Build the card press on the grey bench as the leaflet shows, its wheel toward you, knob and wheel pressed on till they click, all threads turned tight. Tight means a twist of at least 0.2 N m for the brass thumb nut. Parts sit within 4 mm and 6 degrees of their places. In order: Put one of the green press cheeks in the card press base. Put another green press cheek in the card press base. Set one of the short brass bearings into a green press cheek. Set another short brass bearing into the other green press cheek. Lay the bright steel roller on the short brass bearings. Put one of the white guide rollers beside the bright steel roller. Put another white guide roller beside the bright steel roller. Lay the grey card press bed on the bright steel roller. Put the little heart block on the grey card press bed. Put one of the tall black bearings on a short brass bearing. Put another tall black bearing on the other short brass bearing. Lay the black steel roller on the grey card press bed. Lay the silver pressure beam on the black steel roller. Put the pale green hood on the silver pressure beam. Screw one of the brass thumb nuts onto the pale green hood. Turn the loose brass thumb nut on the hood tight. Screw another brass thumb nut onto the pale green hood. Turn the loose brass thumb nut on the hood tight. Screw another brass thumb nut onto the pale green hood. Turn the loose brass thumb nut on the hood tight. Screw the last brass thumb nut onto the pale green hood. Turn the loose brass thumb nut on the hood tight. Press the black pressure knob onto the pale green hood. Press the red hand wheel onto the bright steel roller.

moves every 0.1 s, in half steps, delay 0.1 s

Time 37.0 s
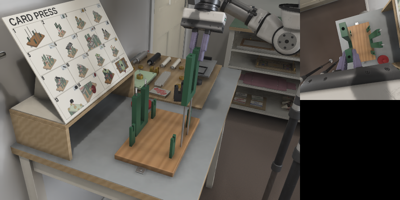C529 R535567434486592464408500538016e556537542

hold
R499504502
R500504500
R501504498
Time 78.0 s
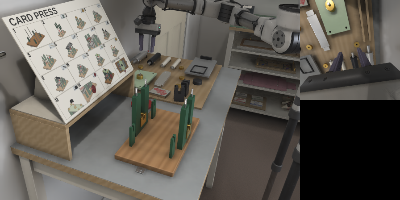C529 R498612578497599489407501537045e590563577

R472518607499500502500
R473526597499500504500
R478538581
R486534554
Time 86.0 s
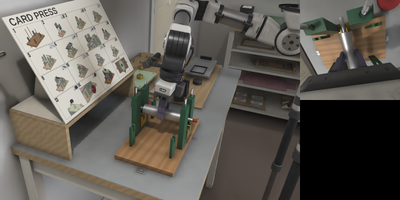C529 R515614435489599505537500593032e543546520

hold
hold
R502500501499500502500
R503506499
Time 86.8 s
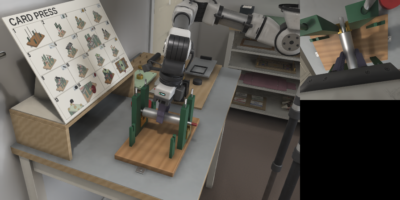C529 R515617434488599505538500592032e543548520

hold
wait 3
R500492500
hold
hold
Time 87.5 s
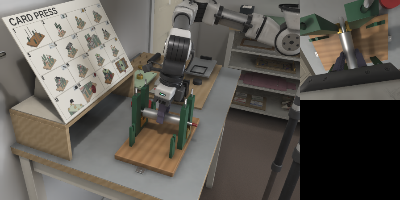C529 R515617434488599505538500593032e543548520

R502494501
hold
R502496501
R500504500
R500516500
R501520498
R503520499
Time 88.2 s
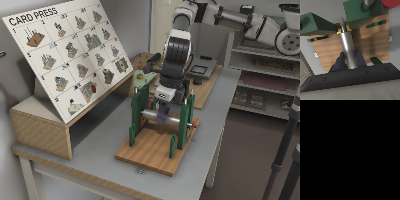C529 R515620434488599505538500592032e543549520

R502510501
hold
hold
hold
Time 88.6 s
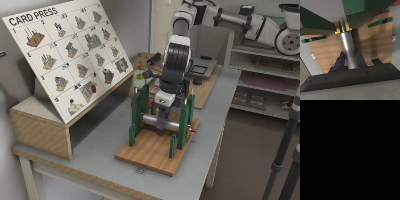C529 R515623434488599505538500593032e542550520

R500500500500500500514
hold
hold
hold
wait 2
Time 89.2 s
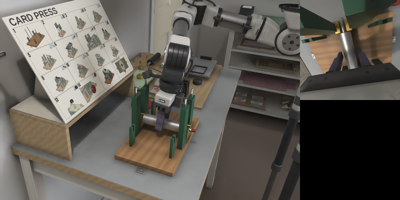C529 R515623434488599505538500593046e542550520

R502496501
R500480500
R501460504500502500500
R503436522498506499500
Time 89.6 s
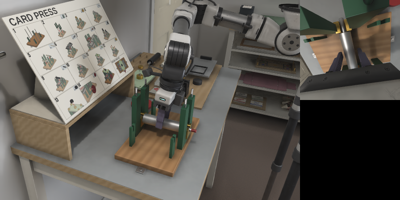C529 R515618435488599505538500592046e543548520

R508426545498512499497
R513448574499522497500
R516482596499528497500
R518504608499532497500
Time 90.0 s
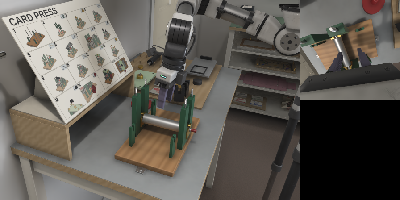C529 R517608449490599505551501586045e550542533

R519510610499532497495
R520512608499532496500
R518512608499530496500
R518512608499530497500e565508577
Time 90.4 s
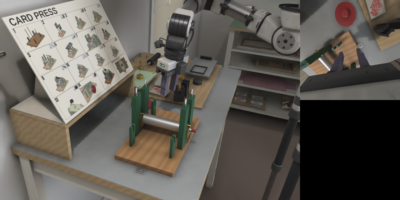C529 R521610471493600505569501572040e562541552

R517512605499530497497e568510574
R516512601499530497500e568508566
R517512599499528497500
R516510596501528498500
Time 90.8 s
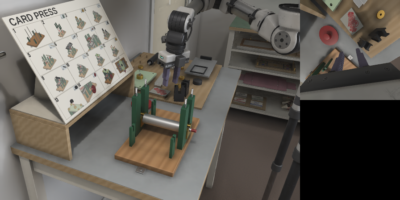C529 R524613493495600505583501556037e576543566

R517510592501526498500
R516510590498526499500
R514510587498526499497
R513508587499526497500
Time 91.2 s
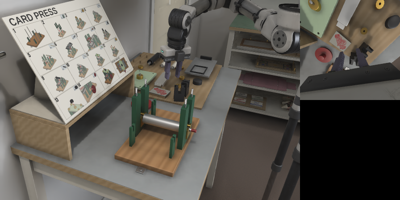C529 R527615512497600505592501539037e591544575

R512508582499524497500
R513508580498524499500
R513508579500522500500
R511508578500522500500e553512518
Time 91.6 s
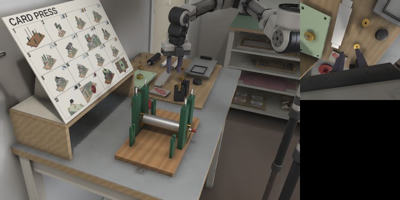C529 R530616529499600504598501522034e604545580

R510508575498522499500
R511508572498520499500
R512508570498520499500
R510506569500520500500
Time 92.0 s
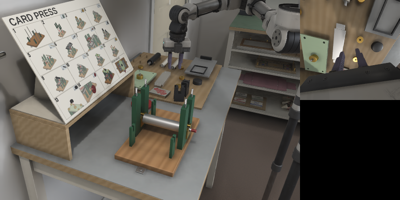C529 R532618545499600503600500507034e614547583

R510506569500520500500
R511506567500520500500
R511508567498520499500
R511508567498520499500
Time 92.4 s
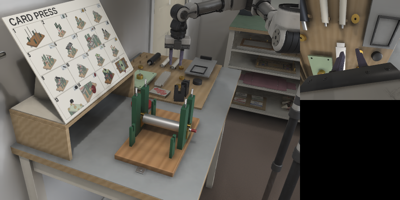C529 R534620559500600502600500492034e621548584

R509506566498520499500
R509506566500520500500
R510506569500520500500
R510506569499518502500
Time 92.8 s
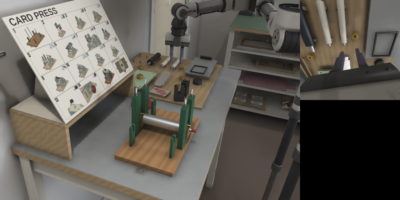C529 R536621573501600501598500478034e626549584

R509506566497518501500
R511508567498520499500
R510508563500518500500
R505504540500512500500
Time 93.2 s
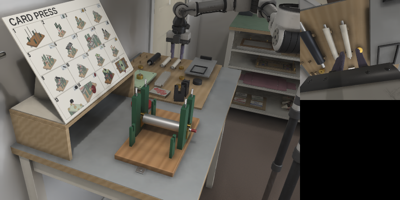C529 R538623587500600499594499465034e629551585

hold
hold
hold
hold
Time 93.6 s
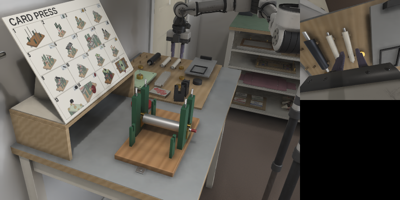C529 R538623589500600499593499463034e629551585

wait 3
R497526501e497522503
R497550503
R497556503
R499542502502500501500
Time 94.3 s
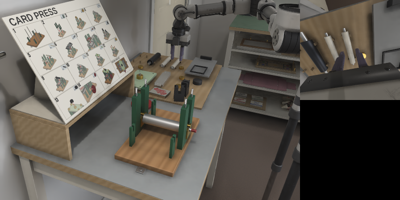C529 R538629589500600499593499463034e628556585

R500522500
hold
hold
R500500500500500500474
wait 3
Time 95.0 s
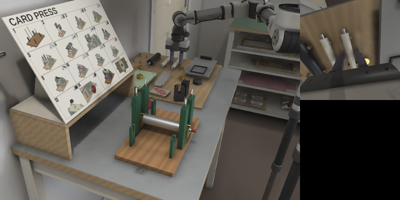C529 R538633589500600500593500463034e627558586

hold
hold
hold
hold
R500478500
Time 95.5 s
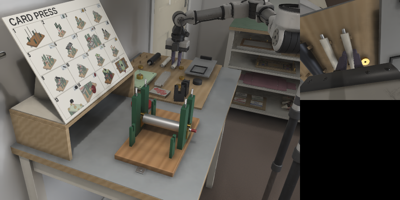C529 R538634589500600500593500463019e627558586

R498458493500498500500
R493446466500490500500
R487446434500482500500
R482454409500478500500
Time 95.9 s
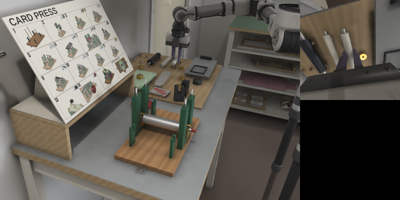C529 R537625585500600500595500467019e627552585

R482464399500476500500
R481470396498474499500
R481470396498472499500
R481470396498472499500
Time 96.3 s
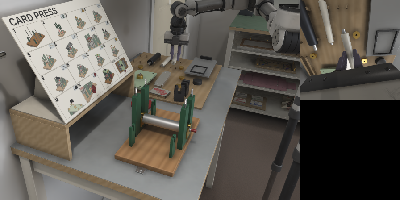C529 R533617564500600500599500485019e621547584

R481470396500474500500e450488491
R481470396500474500500
R479470395500474500500
R481470396498472499500
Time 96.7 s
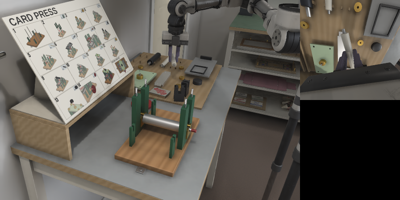C529 R529611542500600500600500504019e609544581

R481470396498472499500
R481472396500474500500
R479470395500474500500
R479470395500474500500
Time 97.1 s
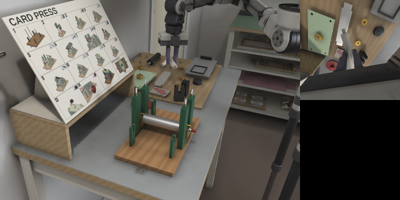C529 R525605520500600500597500524019e595540575

R481470396498474499500e425492460
R481470396498474499500e426492456
R481470396499472502500e426490449
R481468396499472502500
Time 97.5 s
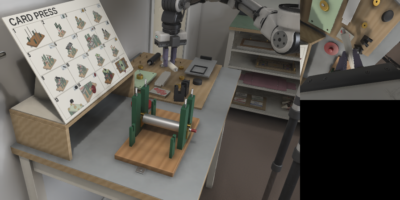C529 R521599498501600500591499542019e579537566

R481468394500474500500
R481470396500474500500
R481470396500474500500
R483470397497474501500
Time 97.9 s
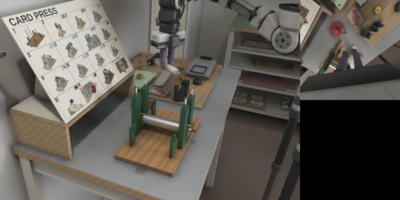C529 R517592476500600500581499559019e564534551

R483470397497474501500
R481470394498472499500
R481468394500472500500
R481468396499474502500e455500409
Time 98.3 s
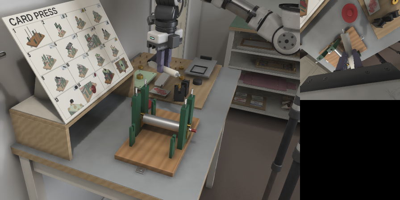C529 R514586454501600500568500574019e553532533

R483468397499474502500
R483470397499474502500
R483474397499474502500
R482486403498476499500
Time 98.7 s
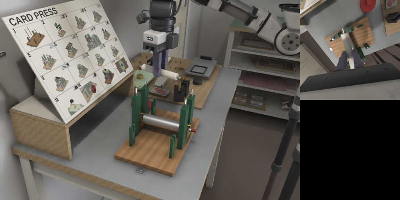C529 R510579432500600500552500585019e546532513

R483504414498478499500
R488530437499484502500
R492548461499490502500
R496554482
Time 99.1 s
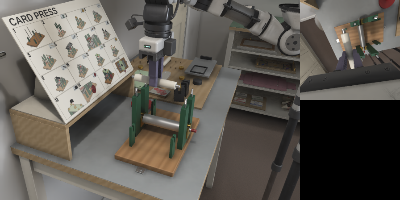C529 R507582416500600500540500592019e543536499

R498554493
R501552498
R500550500500498500500
R497548501
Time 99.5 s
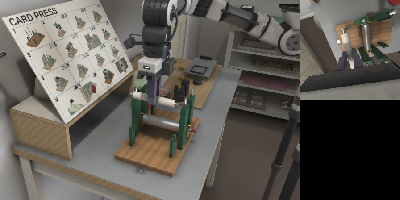C529 R507594414501600499539500592019e541541500

R500550500500500500500
R500550500
R500550500
R500550500
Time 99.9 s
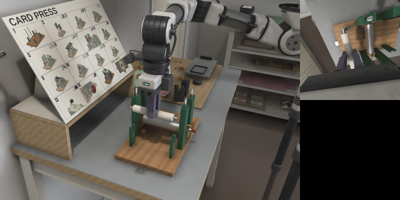C529 R507604415500600500538500592019e540546500

R500546500
R500528500
R502510501
hold
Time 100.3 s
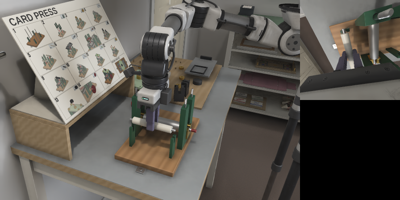C529 R507612414500600499538500592019e539549500

R500498500
hold
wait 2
R500506500
R500514500
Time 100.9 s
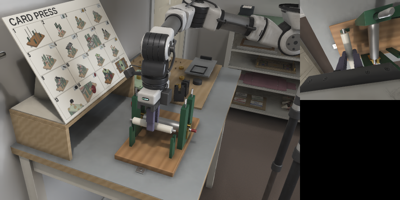C529 R507612415500600499538500592019e539549500

R500518500
R500516500
R500510500
hold
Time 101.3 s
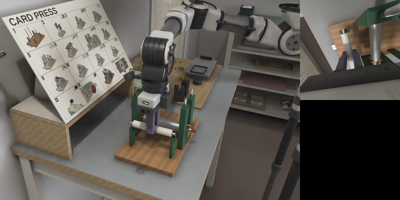C529 R507615415500600499538500592019e539550500

hold
hold
hold
R498500499
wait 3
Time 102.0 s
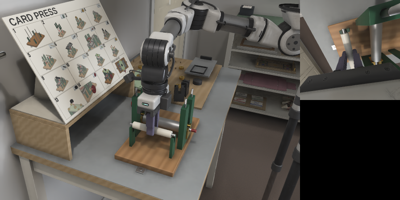C529 R507615414501600499538500592019e539550500

R498512499
R498522499
R499528502
R498528499
R498516499
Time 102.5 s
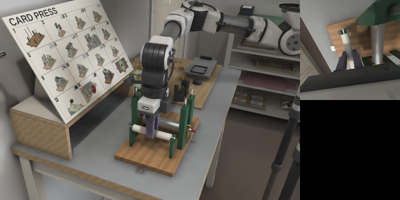C529 R507620414501600499538500592019e539553500

hold
hold
R498502499500500500515
hold
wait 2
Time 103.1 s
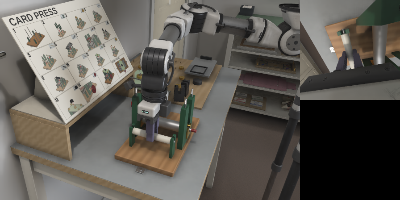C529 R507621414500600500538500592019e539553500

hold
hold
R500488500
R500470500
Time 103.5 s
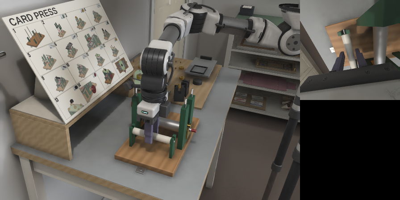C529 R507621414500600500538500592034e539553500

R502448511500502500500
R507428528500508500500
R515432554500514500500
R521460581500520500500e517474580
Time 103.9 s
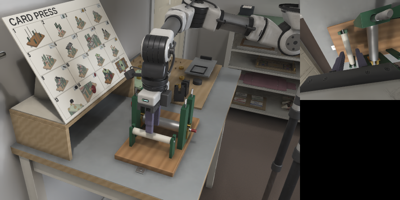C529 R508609418500600499542501591034e541545506

R525490600501524498500e523486599
R528504605501526498500e528494603
R527510606501528498500
R527510606501528498500
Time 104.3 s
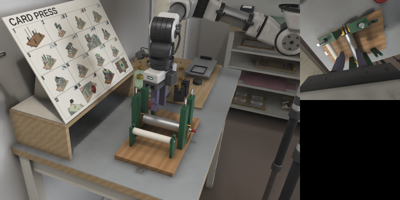C529 R513607439500600499557501582034e546543527

R527510606501526498500
R528510605501526498500
R526510604503526499500
R525508606502526501500
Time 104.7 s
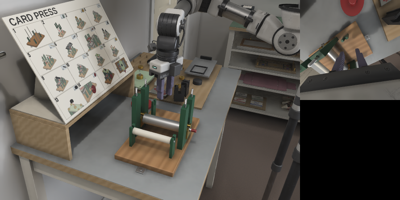C529 R518609461500600499572500570034e557541546

R523508605500526500500
R521510606501526498500
R519510606501526498500e572506569
R518510608501528498500e577510566
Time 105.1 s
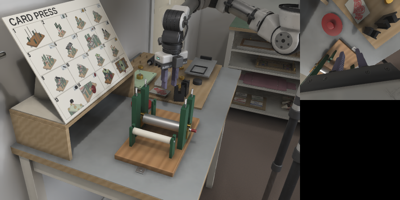C529 R523610483500600500584500555034e572541562

R516508607500528500500
R514508608502526501500
R512508608503526499500
R510510607501526498500
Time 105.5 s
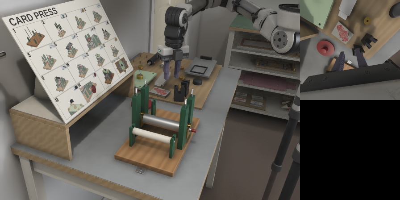C529 R526612506500600500593500537034e589542573

R507510608500526500500
R505508608500526500500
R504508607500528500500
R501508608502528501500
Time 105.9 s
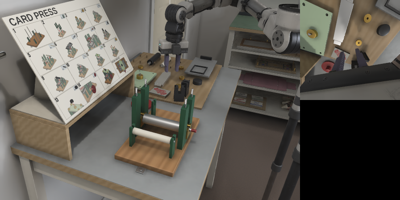C529 R527614528500600499598500519034e604543579

R498508609502526501500
R499508608500526500500
R497508607500526500500e530518510
R497508607503526499500
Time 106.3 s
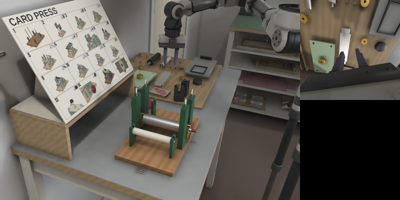C529 R527616551500600499600500499034e613545582

R495508608502526501500
R495508608502526501500
R497508609500526500500
R497508609500526500500
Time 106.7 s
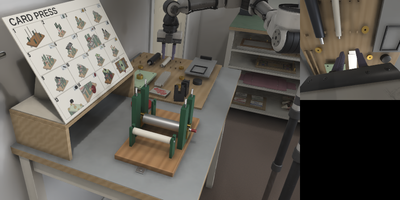C529 R525618573500600500598500480034e616548583

R498516599502524501500
R497528582502520501500
R498528556502514501500
R497516527
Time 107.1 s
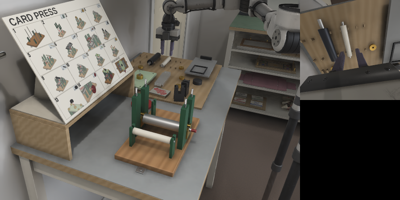C529 R525622593500600499594499465034e615552584

hold
hold
hold
hold
